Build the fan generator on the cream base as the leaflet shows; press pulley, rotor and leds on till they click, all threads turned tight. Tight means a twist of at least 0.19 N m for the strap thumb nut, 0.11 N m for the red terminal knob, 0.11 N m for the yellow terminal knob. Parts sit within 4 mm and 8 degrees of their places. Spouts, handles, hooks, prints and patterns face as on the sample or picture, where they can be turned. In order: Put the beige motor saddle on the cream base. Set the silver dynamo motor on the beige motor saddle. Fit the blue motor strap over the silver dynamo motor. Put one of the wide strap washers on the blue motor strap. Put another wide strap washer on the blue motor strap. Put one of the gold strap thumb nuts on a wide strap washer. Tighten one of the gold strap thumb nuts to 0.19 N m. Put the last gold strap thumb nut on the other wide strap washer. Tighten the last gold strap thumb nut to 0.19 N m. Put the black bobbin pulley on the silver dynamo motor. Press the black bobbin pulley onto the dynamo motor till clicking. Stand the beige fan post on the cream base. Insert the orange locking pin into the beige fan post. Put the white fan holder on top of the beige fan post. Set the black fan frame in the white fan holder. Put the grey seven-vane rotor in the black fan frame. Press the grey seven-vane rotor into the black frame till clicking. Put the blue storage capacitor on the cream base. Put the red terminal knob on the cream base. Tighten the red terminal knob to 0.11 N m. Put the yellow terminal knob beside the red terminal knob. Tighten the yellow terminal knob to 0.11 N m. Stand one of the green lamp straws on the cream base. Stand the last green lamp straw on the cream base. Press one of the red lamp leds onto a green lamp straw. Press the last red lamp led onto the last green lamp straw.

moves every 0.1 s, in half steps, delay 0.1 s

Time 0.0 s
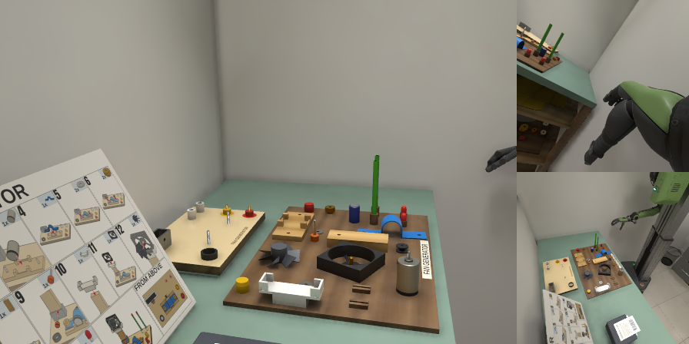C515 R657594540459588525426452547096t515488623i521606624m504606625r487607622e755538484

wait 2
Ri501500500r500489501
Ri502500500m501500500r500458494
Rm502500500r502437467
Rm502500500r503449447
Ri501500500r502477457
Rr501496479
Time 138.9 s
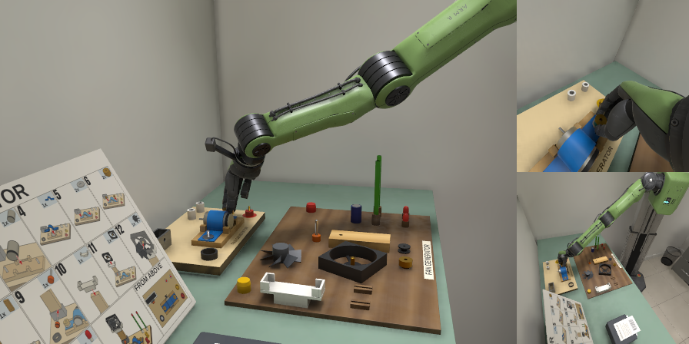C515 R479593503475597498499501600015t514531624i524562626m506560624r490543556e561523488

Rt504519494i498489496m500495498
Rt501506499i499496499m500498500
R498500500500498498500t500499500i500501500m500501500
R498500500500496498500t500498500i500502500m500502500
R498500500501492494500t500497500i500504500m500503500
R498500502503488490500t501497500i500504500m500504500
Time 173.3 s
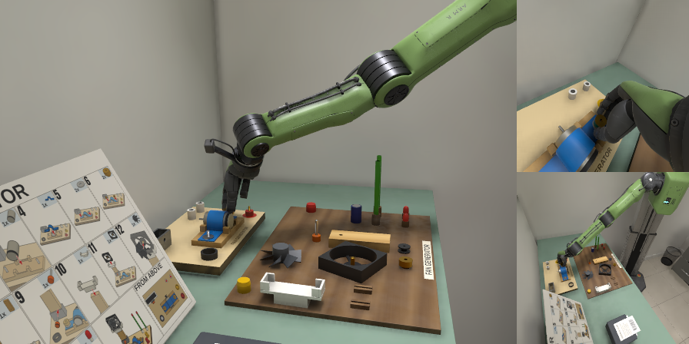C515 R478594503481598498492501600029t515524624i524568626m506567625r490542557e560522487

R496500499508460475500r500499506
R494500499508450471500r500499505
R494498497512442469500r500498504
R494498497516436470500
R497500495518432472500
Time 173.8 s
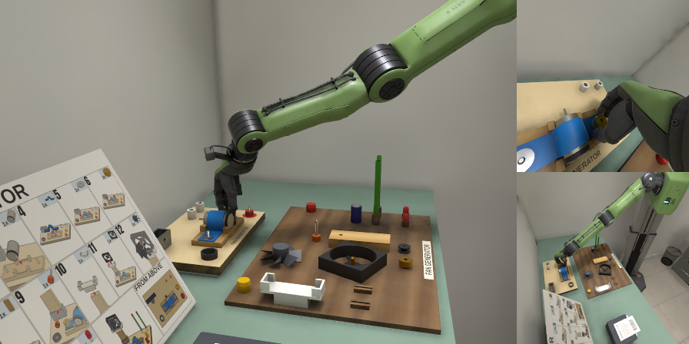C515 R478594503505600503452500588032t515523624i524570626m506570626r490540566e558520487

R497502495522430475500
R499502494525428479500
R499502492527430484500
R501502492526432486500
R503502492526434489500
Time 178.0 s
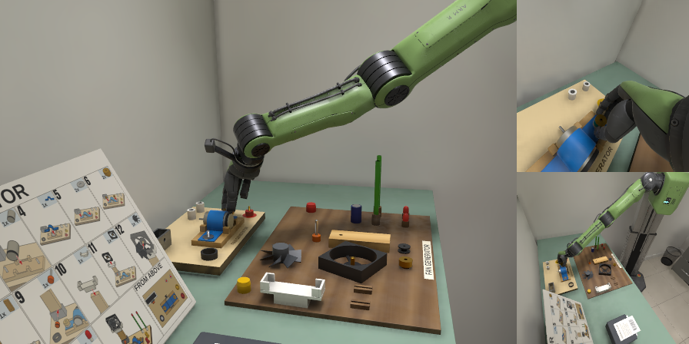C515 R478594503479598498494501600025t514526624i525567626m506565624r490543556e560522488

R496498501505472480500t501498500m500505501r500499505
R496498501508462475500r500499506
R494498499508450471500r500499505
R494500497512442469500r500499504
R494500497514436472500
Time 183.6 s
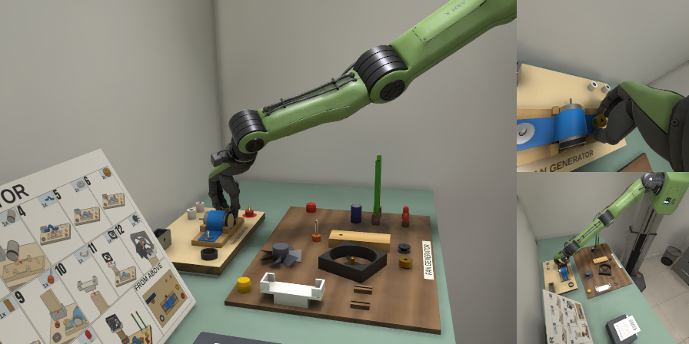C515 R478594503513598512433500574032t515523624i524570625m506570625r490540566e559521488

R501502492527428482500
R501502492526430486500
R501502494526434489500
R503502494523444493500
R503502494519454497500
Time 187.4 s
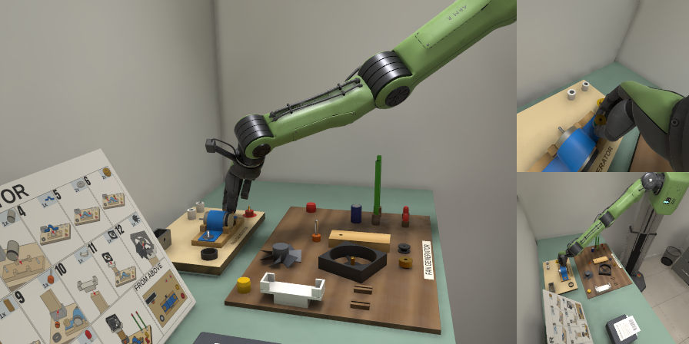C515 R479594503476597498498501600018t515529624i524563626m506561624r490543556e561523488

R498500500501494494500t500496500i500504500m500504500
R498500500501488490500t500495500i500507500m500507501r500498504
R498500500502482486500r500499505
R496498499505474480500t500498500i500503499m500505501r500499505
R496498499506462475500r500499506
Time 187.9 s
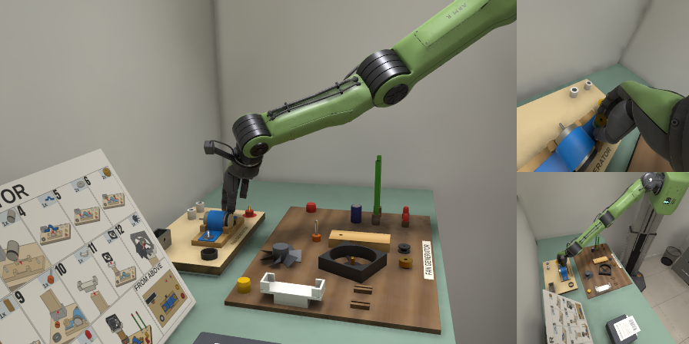C515 R478594503486599498484500599032t515523624i524571626m506569625r490542560e559521487

R494498499508450471500r500499505
R494500499512440469500r500499504
R494500497516434472500
R497500495520432475500
R497500494522430475500
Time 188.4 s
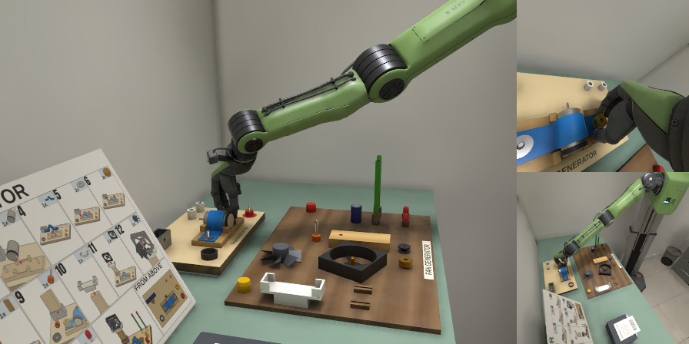C515 R478594503509599507442499581032t515523624i524570625m506570625r490540566e559521487

R499500494523430479500
R499502494527430482500
R501502494526432486500
R503502494526434489500
R505502495523442493500
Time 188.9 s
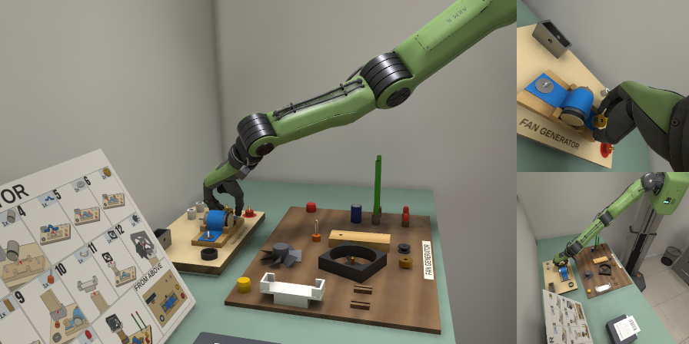C515 R478594503510591540404500526032t515523624i524570625m506570625r490540566e565526495

R505502495519454497500
R503502496514464500500
R501502496510474499500t500504500i500497500m501496500
R500502498504486501500t500505500i500496500
Rt500505500m500496500
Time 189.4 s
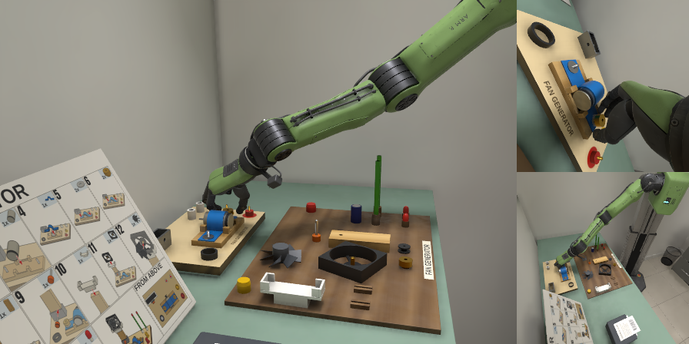C515 R478594502499586552400500497029t515525624i524569625m506568625r490540566e569527502

Rt500505500i500496500m500495500
R500500500498504500500t500504500i500496500
R500500500496510499500t500504500i500496500m500495500
R498500500494518499500t500499500i500496500m499500500
R498500502490528501500t501508497i499497499m500496498
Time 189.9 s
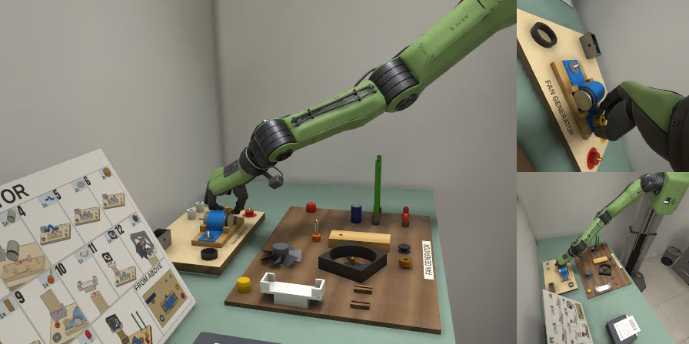C515 R478594502500587550400499501019t514529625i524564625m507563626r490540566e568527500

R499498504486538502500t502518494i499494498m500492496r500500497
R499498504481548503500t503522492i499493497m500491496
R497496504477558507500t502516495i499494498m499493497r500500497
R497496504474564511500i499493498r500500497
R499496506476564515500t502518495i499492498m499492498
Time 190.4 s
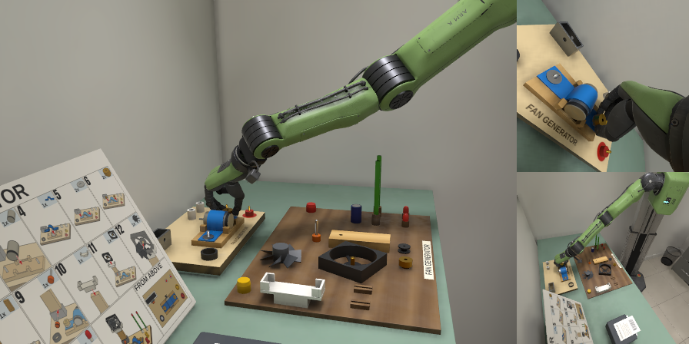C515 R478594503514594532409500541017t515531624i524564625m506562624r490540562e562524491

R501496506477564517500t503520493i499491497m500491497r500500497
R501496506477566519500t503523492i498490496m500490496r500501497
R503498506481566524500
R503498505482564526500i498489497r500501498
R506498503486562528500m500491497r500501498
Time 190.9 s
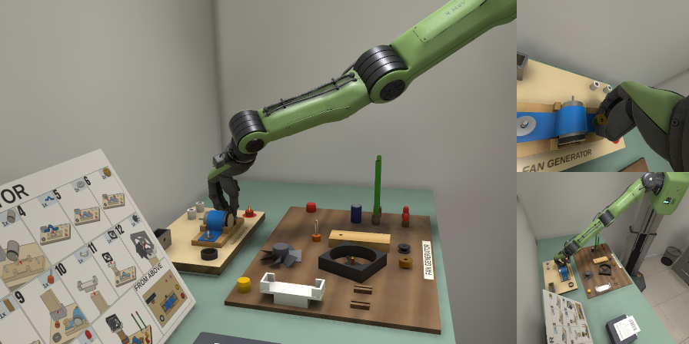C515 R478594503507600505447500585016t515531624i523563624m506561624r490541558e558520486

R506498503488560531500
R506500503492554531500
R506500501492544529500r500501499
R504500501495532523500
R504500501497522518500
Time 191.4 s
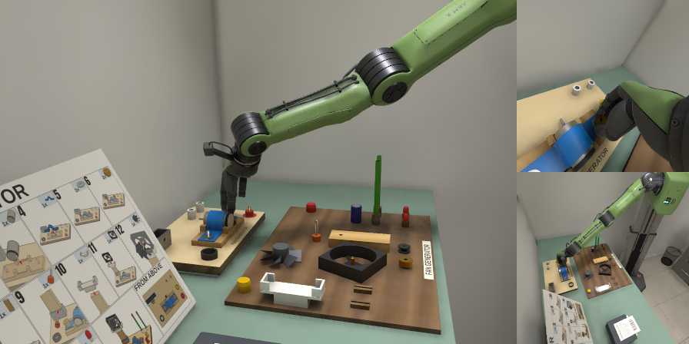C515 R479594503482598498491500600015t514531624i523563625m506560624r490543556e560522488

R502500500499512510500
R500500500499504504500
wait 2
Rt502512496i499495498m500496499
Rt499500500i500499500m500499500
R500500500500498500500t500499500i500502500m500501500
R498500500500498498500t500498500i500503500m500503500
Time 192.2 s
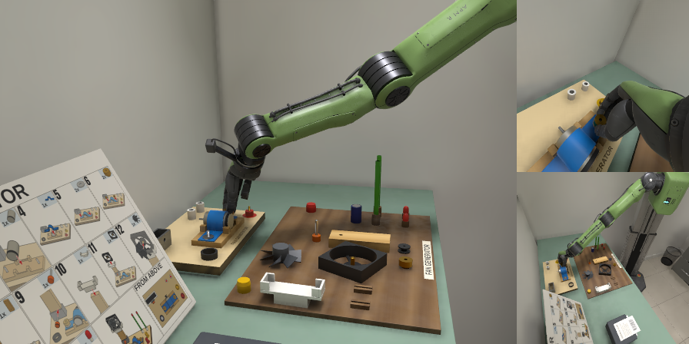C515 R479594503476597498498501600017t514529624i524563625m506561624r490543556e561523488

R498500500501494494500t500497500i500504500m500504500
R498500500501488490500t501494500i500505500m500507500r500499502
R496500499502480486500i500504500m500506501r500499505
R496498499505474480500t501497500i500503500m500505501r500499505
R496498501508462475500r500499505
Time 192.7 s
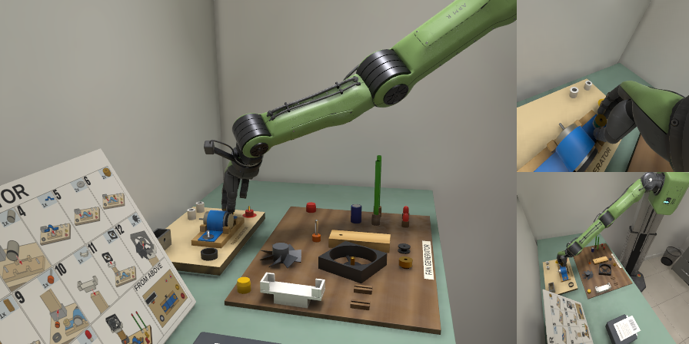C515 R478594503484599498487500599030t515523624i524569625m506568625r490542559e559521487

R494500499508450471500r500499505
R494500497512442469500r500499505
R494500497516436472500
R496500497520432475500
R497500495522430475500
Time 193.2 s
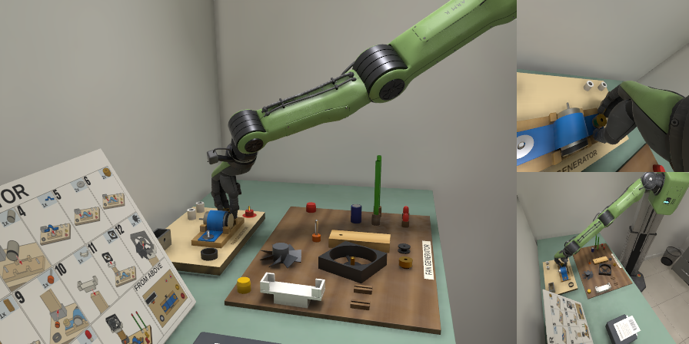C515 R478594503509599507442499581032t515523624i524570625m506570625r490540566e559521487

R499502494523430477500
R499502492525430481500
R501502492526430486500
R503502492526432489500
R505502495523442495500
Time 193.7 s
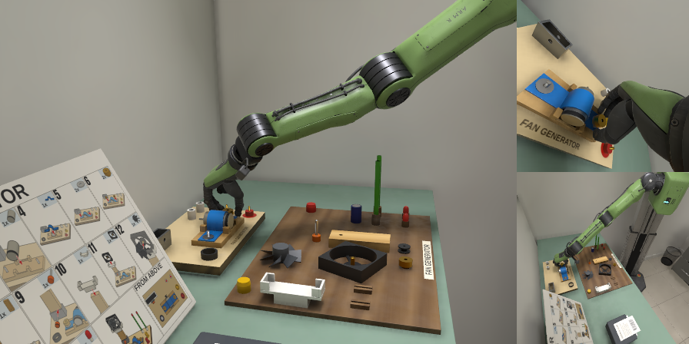C515 R478594502511591540403500526032t515523624i524570625m506570625r490540566e565526495

R503502496519454497500
R503502496514464498500
R501502496510474499500t500504500i500496500m500496500
R500502498504486501500t500505500i500495500
R500500500t500505500m500495500
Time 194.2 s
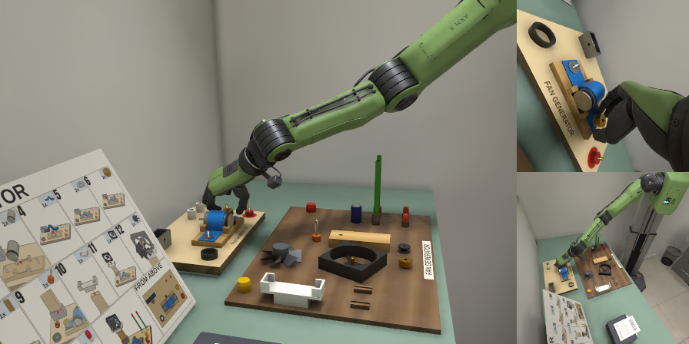C515 R478594502499586551400500497028t515525624i524568625m506568625r490540566e569527502

Rt500504500i500499500m500495500
R500500500498504500500t500504500i500501500m500495500
R500498500496510499500t500504500m500495500
R500498500494518501500t500501500i500498500m500499500
R498500502490528501500t501508498i499494499m500497498r500500499
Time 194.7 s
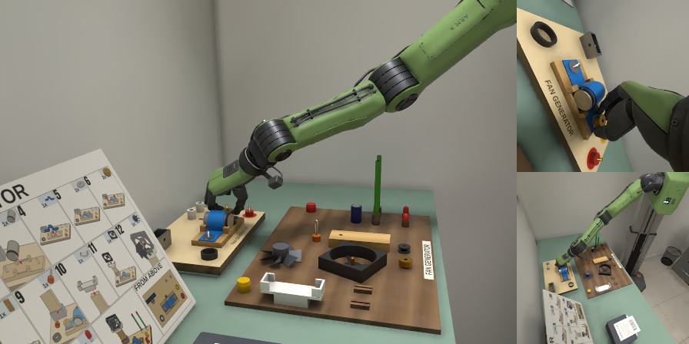C515 R478594502501587549400500503021t515529625i524567626m506563626r490540566e568527500

R498498502486536502500t502516495i499491498m499493497r500500497
R498498502481548503500t503521492i499490496m499490495
R497496504477558507500t503522492i499489497r500500497
R497496504474564511500t503522492i499489497m500490496r500500497
R497496504476566515500
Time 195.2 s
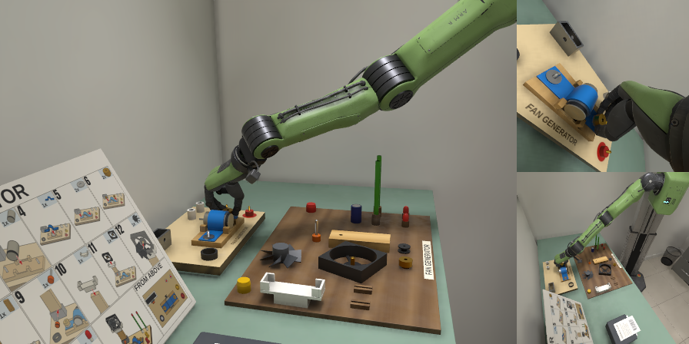C515 R478594503515595529411500546016t515531624i524563625m506561624r490541562e562524491

R499496504477566517500r500500497
R501496504479566521500r500501497
R501498504481566524500
R503498505482564526500r500501497
R504498503484564530500
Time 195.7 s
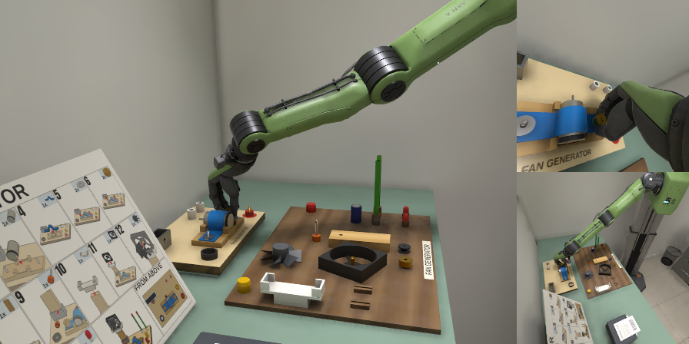C515 R478594503508600505446500584015t515531624i524563625m506561624r490541558e558520486

R504498503487562533500
R504498501490552531500r500501499
R504500501492542527500
R504500501495532523500
R502500500497522520500
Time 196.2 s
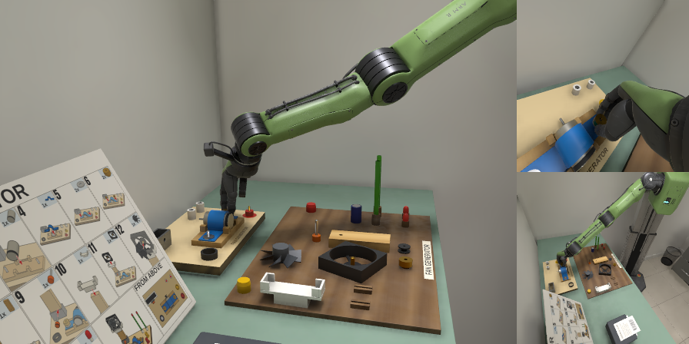C515 R479594503483598498490501599015t514531624i524563625m506560624r490543556e560522487

R500500500498512512500
hold
hold
Rt503517495i499494498m500494498
R500500500t501506498i499498499m500498499
R500500500500498500500t500499500i500501500m500501500
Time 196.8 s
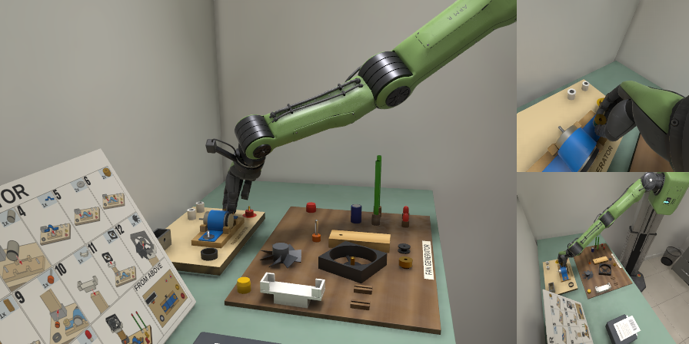C515 R479594503476597498498501600015t514531624i524563625m506560624r490543556e561523488

R498500500500496498500t500498500i500502500m500502500
R498500500501494494500t500497500i500503500m500503500
R496500499501488492500t500496500i500504500m500504500
R496500501504482486500t501494500i500504500m500507501r500498504
R496498501505474480500t501496500i500503500r500497506
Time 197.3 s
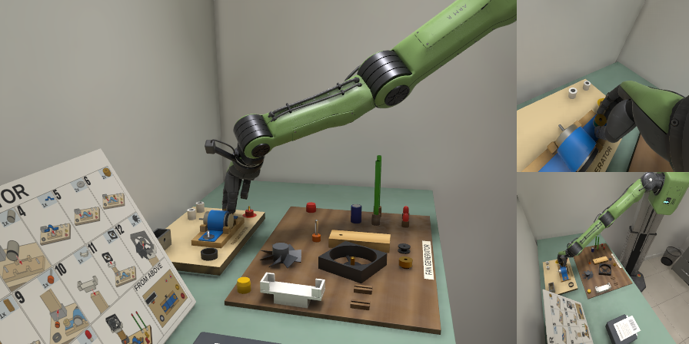C515 R478594503482598498490500599026t514526624i524568625m506566624r490542557e560522488

R496498499508462475500i500502500m500504501r500498508
R494498499508450471500
R494498497512442469500r500500504
R494500497514436470500m500501500
R497500495518432472500
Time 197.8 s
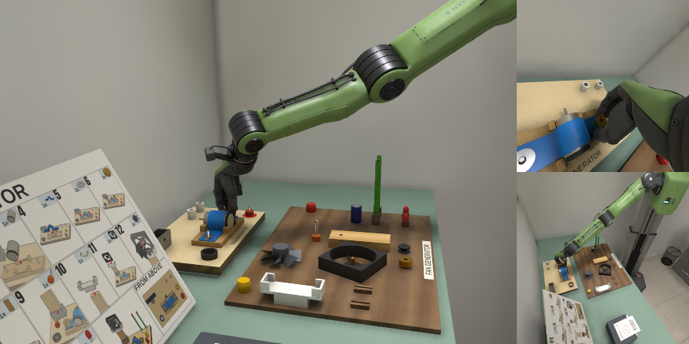C515 R478594503505600503453500588031t515524624i524570625m506570625r490540565e558520486

R497500495522430475500
R499502494525430479500
R499502494527428484500
R501502494526430486500
R503502494526434489500
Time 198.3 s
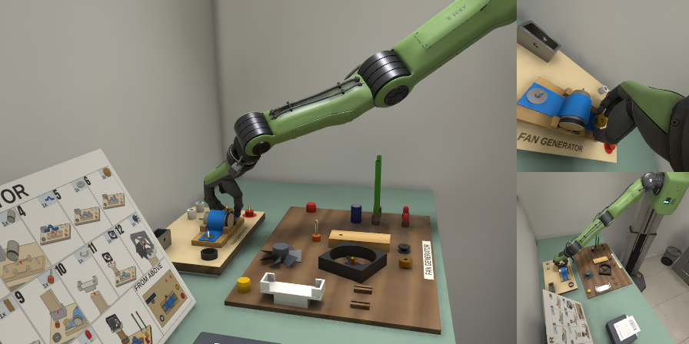C515 R478594503513593534407499537032t515524624i524570625m506570625r490540566e563525493

R503502494523444493500
R505502495519452497500
R503502496514464498500
R503502496510474499500t500503500i500497500m500496500
R500500498504486501500t500504500i500496500
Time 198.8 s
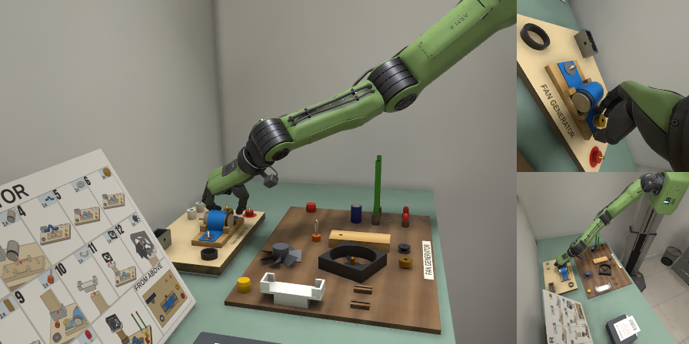C515 R478594502500586550400500501031t515524624i524570625m506570625r490540566e569527501

Ri500496500m500495500
Rt500503500i500501500m500495500
R500500500498504500500t500503500i500501500m500495500
R500500500496510499500t500503500m500495500
R498498500494518501500t500503500m501500500
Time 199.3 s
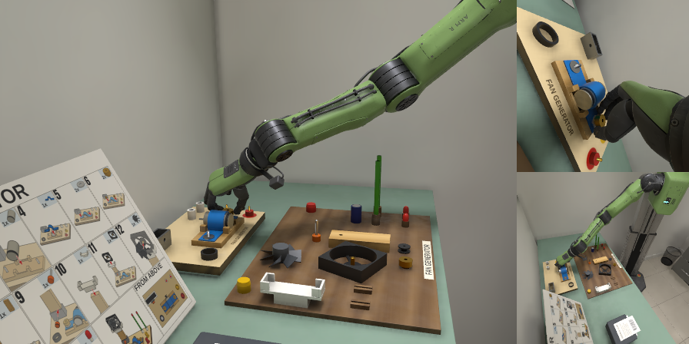C515 R478594502499586551400500498022t515529624i524569625m506563625r490540566e569527501

R498498500490528501500i499498499m500498499
R498498502486536502500t501511497i499494499m500495498r500501498
R497498504481548503500t503518494i499490498m499490496r500500497
R497498504477558507500t503520493i499491498m499490496r500500497
R497498504474564511500t503521492m499489495r500500497
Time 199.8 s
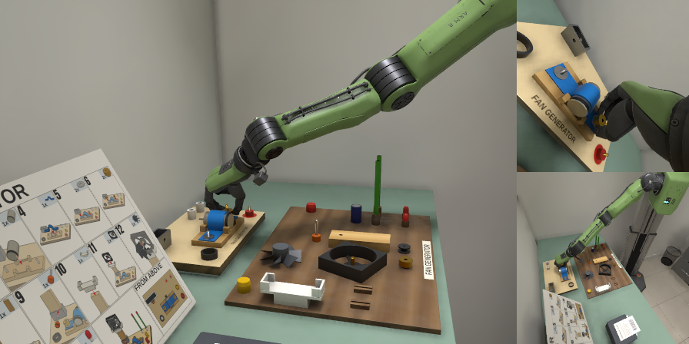C515 R478594503513593535406500535017t515531624i523564625m506562625r490540563e563525493

R499498504474566514500i499492498r500500497
R499496506475566517500t503522492i499491497m500489495
R499496504477566521500m500489496r500501497
R501498504481566524500
R504498503482566528500
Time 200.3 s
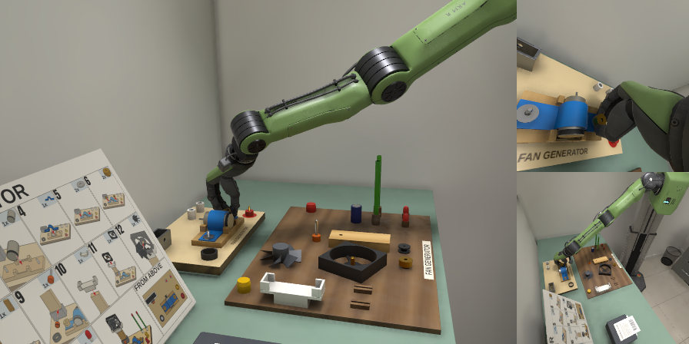C515 R478594503511599509437500578016t515531624i523563624m507561624r490541559e558520487

R504498503486564530500r500501498
R504500501488560531500
R504500501490552531500
R504500501494544529500r500501499
R504500501494532525500
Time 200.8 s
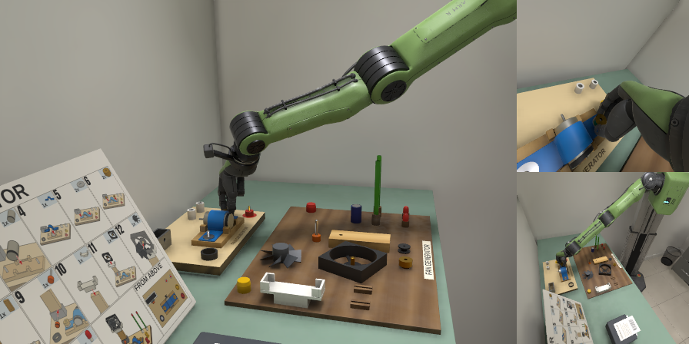C515 R479594503484599498488500599015t515531624i524563624m507560624r490542557e560522487

R502500500497522520500
R500500500498512512500
hold
R498500500m499492497
hold
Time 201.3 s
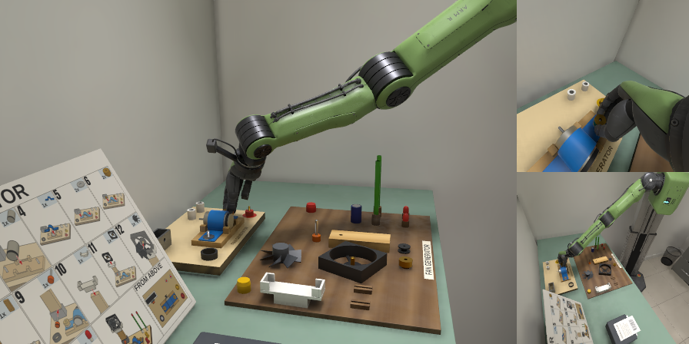C515 R479594503475597498498501600015t515531624i524563624m506560624r490543556e561524489

Rt502517494i499494498m500494498
Rt501506499i500498500m500498500
R500500500500498498500t500499500i500501500m501501500
Rt500498500i500502500m500502500
R498502500500498498500t500497500i500503500m500503500
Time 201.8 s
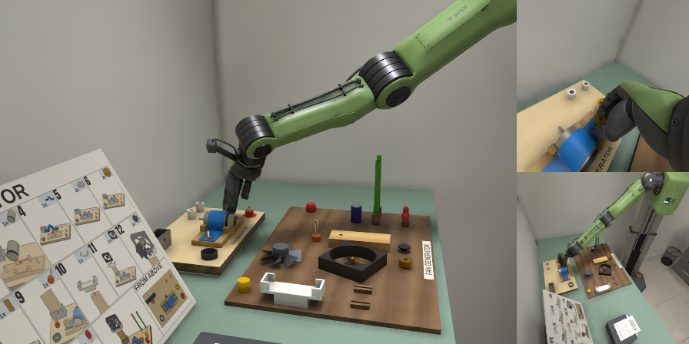C515 R479594503476597498497501600019t515529624i524564625m506561624r490543556e561523489

R498502500501494496500t500496500i500504500m500504500
R498500500501488490500t500495500i500504500m500508500r500498504
R496498501502480484500m500506501r500497506
R496498501505474480500i500502501m500504501r500497507
R496498499508462475500m500502501r500499506
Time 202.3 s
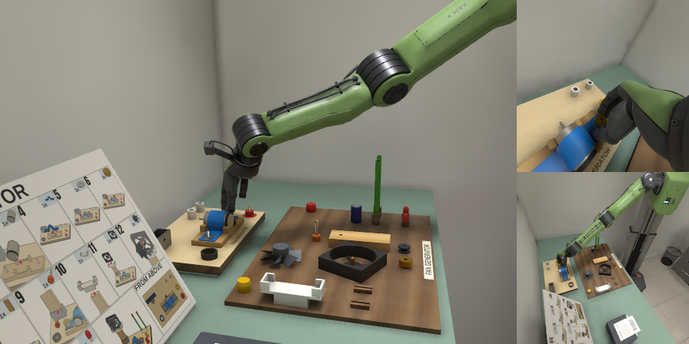C515 R478594503486599498484500599031t515524624i524569625m506569625r490540562e559521487

R494500499508450471500
R494498497512440469500
R496500497516436470500
R497500495518432472500r500500501
R497500495519434476500
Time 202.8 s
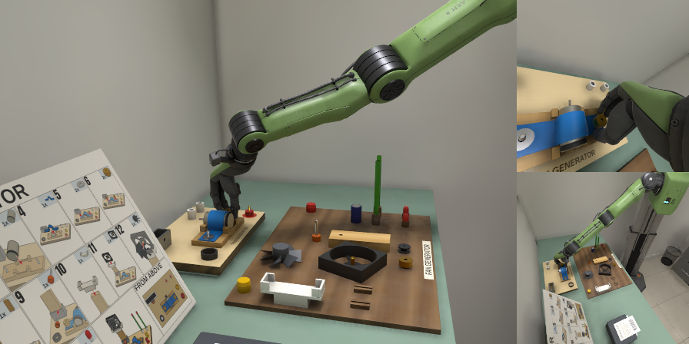C515 R478594503511599509437500577032t515523624i524570626m506570625r490540565e558520487

R499500496519442482500
R499500496516452488500
R501502496513464492500
R501502496509474493500t500503501i500495500m500496500
R500500498505486497500t500504501i500494500m500495500
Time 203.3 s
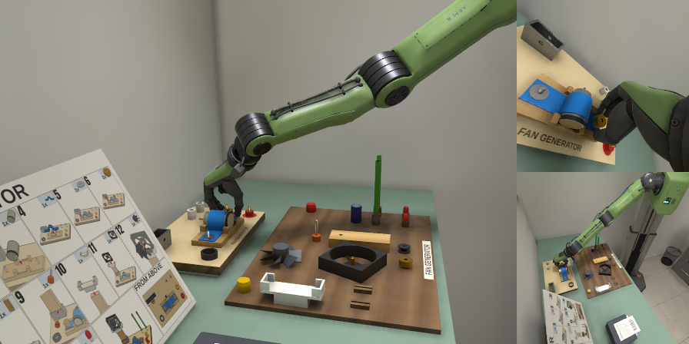C515 R478594503515595528412500547031t515524624i524569626m506570625r490540566e562524491

Rt500504500i500494500m500495500
Rt500506500i500494500m500495500
R500500500t500506500i500499500m500495500
R500500500500502500500m500495500
Rt500500499m500495500
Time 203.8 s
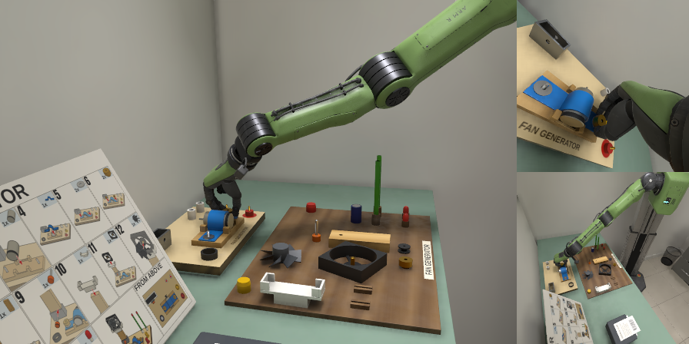C515 R478594503515595529411500545019t515529625i524564626m506562626r490540566e562524491

Rt501512497i499491498m500495498r500500499
Rt504532487i497481494m499486493r500500497
Rt505540481i496478491m499483490
Rr500500497
R500500498500502500500t505539481i497478491m499483491r500500497
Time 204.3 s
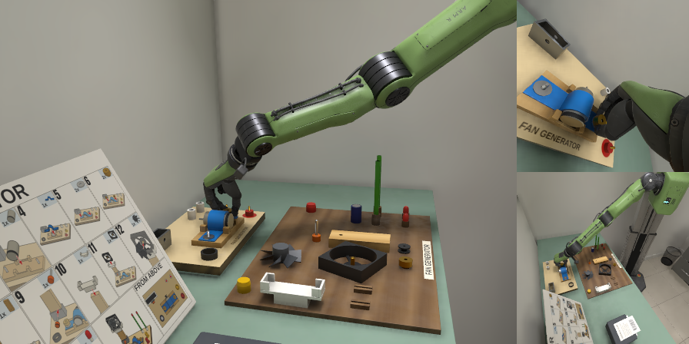C515 R478594503515595529411500546015t515531624i522563626m507560625r490540563e562524491

R500498500498508502500t505539480i498477491
R500498500494514503500r500500497
R498498500493518505500t506542478i496476490m498482490r500501497
R498498502493520505500
R500498502493520505500r500501498
